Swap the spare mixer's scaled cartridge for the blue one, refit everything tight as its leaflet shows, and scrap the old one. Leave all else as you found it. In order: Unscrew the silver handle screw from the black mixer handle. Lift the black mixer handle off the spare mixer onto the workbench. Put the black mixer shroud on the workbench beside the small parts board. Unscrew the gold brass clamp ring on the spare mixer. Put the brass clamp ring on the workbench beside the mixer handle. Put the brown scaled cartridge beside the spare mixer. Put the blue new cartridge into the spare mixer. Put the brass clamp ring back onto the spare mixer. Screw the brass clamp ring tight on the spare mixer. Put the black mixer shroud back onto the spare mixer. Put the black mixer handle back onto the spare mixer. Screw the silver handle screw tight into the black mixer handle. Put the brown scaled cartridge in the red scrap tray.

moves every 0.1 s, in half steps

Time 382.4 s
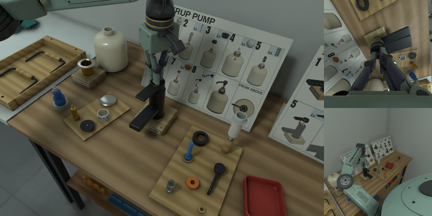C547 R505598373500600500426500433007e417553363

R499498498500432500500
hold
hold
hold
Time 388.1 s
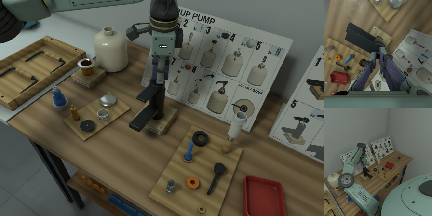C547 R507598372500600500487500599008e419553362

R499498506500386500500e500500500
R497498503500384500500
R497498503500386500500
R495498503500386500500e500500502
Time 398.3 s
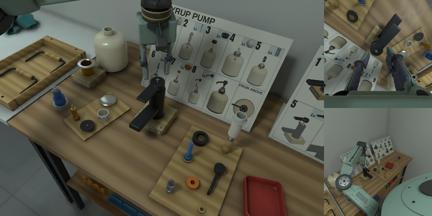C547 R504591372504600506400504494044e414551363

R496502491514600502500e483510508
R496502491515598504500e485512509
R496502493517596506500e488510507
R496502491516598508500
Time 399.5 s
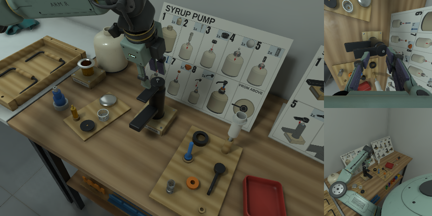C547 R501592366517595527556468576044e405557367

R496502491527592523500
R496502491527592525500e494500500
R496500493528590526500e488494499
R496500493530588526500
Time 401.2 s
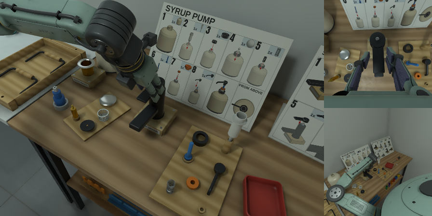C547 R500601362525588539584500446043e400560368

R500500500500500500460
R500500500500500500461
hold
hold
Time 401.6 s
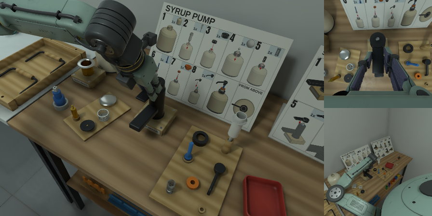C547 R500600362525589539585500447030e400560368

hold
hold
R500498500
R500484500
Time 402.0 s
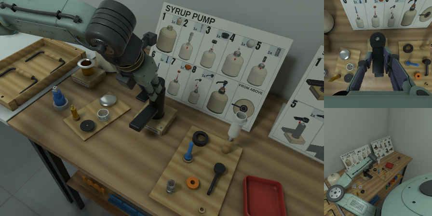C547 R500600362525589539585500447029e400560368

R500468498
R500456494
R499458481e503472488
R494490449
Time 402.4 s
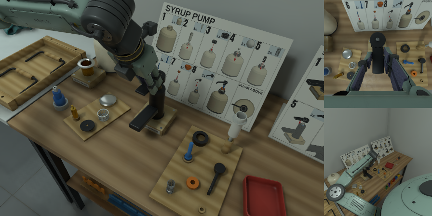C547 R500593360525589539584500446029e401556367

R491524415498500501500
R490544400
R491552399497500503500e538498495
R490564402495500503500e545500493
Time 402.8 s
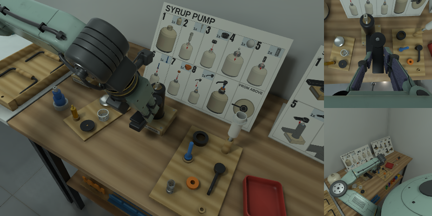C547 R497601340524589538584500446029e408555366

R491574413e547510495
R495590433e543524501
R495602455498500501500e538536504
R497596479e525540508
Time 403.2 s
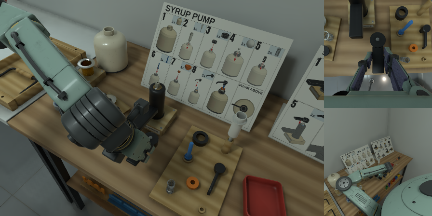C547 R496620325523590537585500447029e417560365

R498584493e516538508
R499562498e511528505
R500540498
R500520500
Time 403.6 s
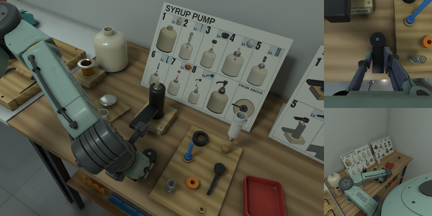C547 R496635324523590536585500447029e421566367

hold
R500498500
hold
R500500500
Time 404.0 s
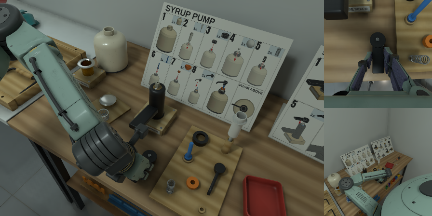C547 R496636324523590536585500447029e421567367

R500502500
R500504500
R500504500
R500504500
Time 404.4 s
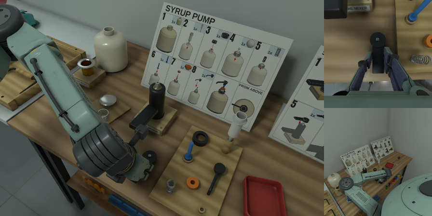C547 R496637324523590536585500447029e421567367

R500504500
R500500500
hold
hold
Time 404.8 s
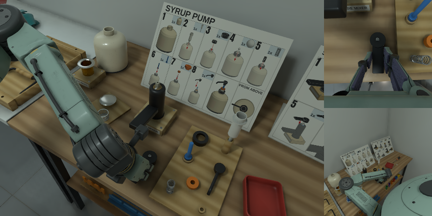C547 R496637324523590536585500447029e421567367

hold
hold
hold
R500500500500500500532
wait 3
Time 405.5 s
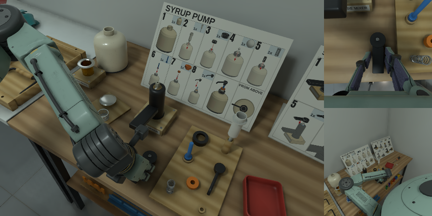C547 R496637324523590536585500447040e421567367

hold
hold
hold
hold
R500498500
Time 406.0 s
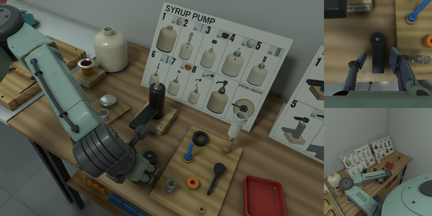C547 R496637324523590536585500447061e421567367

R500480500
R500456500
R500426502
R501402504
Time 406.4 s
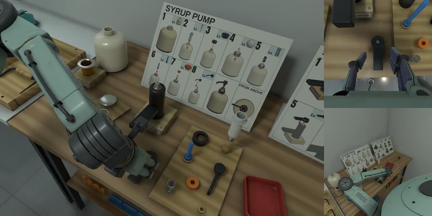C547 R496627324523590536585500447061e419563366

R504398517495502505500e473460493
R508400539492504508500
R514414566487504511500
R517436587482506514500
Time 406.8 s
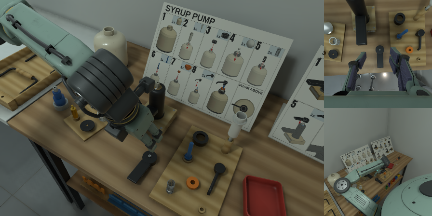C547 R497606332519593530583501445061e412558366

R522456601480508515500e485514509
R522464607479508517500e501512504
R522468607479508517500e518510501
R522470607478510515500e534508496
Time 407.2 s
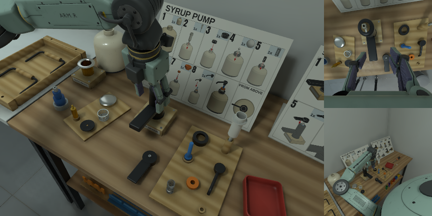C547 R502597355508599513579501439061e413561367

R519486596480508513500e536510495
R516506581485506511500e539512493
R512528551492504506500
R505548520
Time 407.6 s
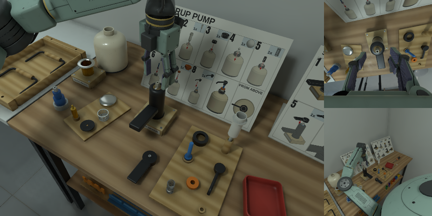C547 R506597372500600499576499435061e420564366

R501552502
R500546500502500500500
R500530500
hold
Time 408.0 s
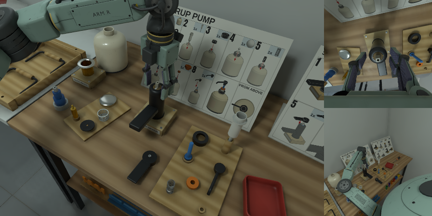C547 R506607372499600500576500435061e419569368

hold
hold
R500500500500500500460
R500500500500500500460
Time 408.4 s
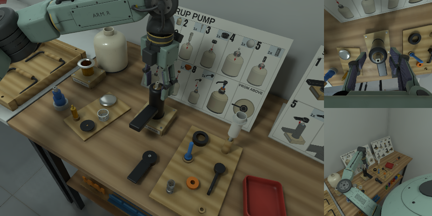C547 R506607372500600500576500435060e419569368

R500500500500500500460
R500500500500500500460
R500500500500500500460
R500500500500500500490
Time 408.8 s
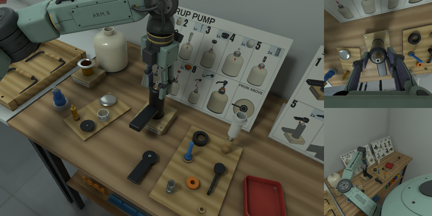C547 R506607372500600500576500435046e419569368

R500500500500500500490
R500500500500500500490
hold
R500482500e501484496
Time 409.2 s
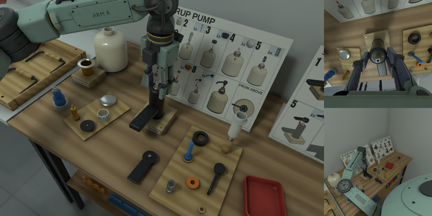C547 R506607372500600500576500435046e419569368

R500458500e502474492
R494440507e502468490
R487438519500498500500
R470472546500494500500
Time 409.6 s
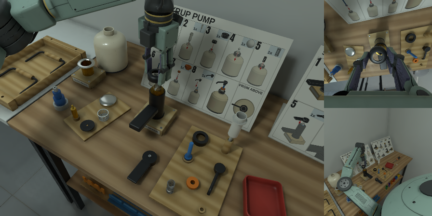C547 R504595375500600500577500436046e419563366

R449516571500492500500e455508513
R439544584500490500500e441502514
R439550584500490500500e441504512
R448562573502492500500e451522514
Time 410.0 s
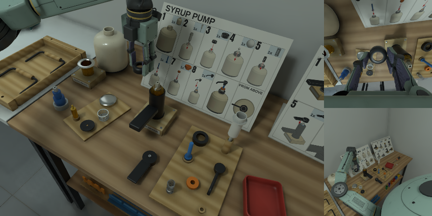C547 R491604393500600499581500441046e408564369

R458582559502494500500e461540517
R471600540500496500500e467546514
R484606521500496500500
R494600507
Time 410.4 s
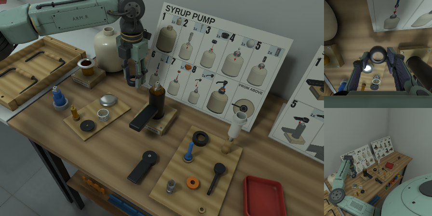C547 R486626401500600500583500444046e401574372

R500584502
R500566500e495530505
R500544500
R500524498
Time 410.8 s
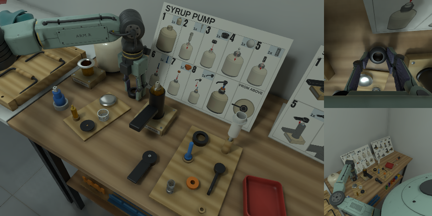C547 R486639401500600500583500444046e400582373

hold
hold
R500500500
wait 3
R500500500500500500515
R500500500500500500510
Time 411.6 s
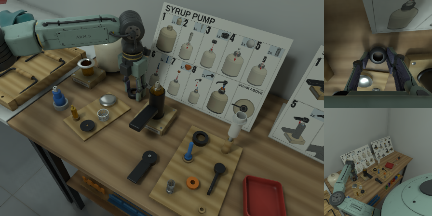C547 R486639400500600500583500444049e400582373

hold
hold
R500492500
R500470500
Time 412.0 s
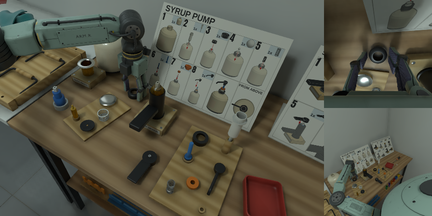C547 R486637400500600500583500444056e400582373

R500444500
R500418500e505458495
R503398497e511444490
R509390490e518442488
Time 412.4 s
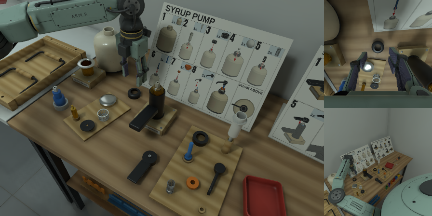C547 R486618400500600500583500444056e401573372

R518394478e526448486
R532408457500498500500e533454486
R546424435e541458484
R555442423500498500500e550464482
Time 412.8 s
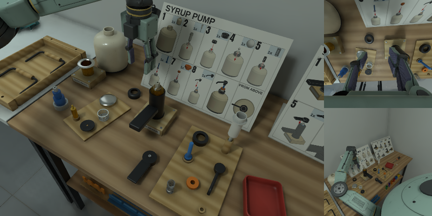C547 R494599389500600500583500445056e408563369

R558458418500496502500e552474482
R558476420e552484482
R551494429500498500500e543492486
R531524458e519510499
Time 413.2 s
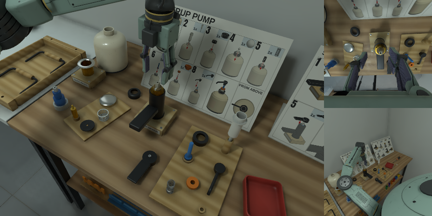C547 R506595373499600501584501446056e419559365

R512548486e500522508
R500554498e491526512
R498544500e491522510
R500522500
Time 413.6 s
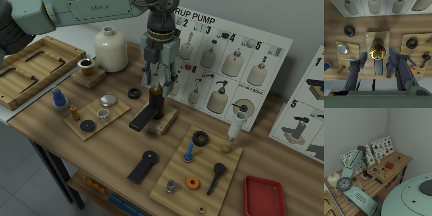C547 R506605372500600500584501447056e418563367

R500508502
hold
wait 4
R500502500
R500504500
